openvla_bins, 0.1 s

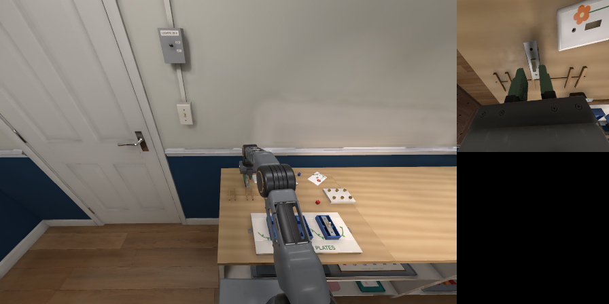R 111 145 901, 0 80 60, 99 -6 8, 23. Base. Camera 730, 0 -80 -60

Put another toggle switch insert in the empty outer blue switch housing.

129 133 134 128 128 128 63 128 128 128
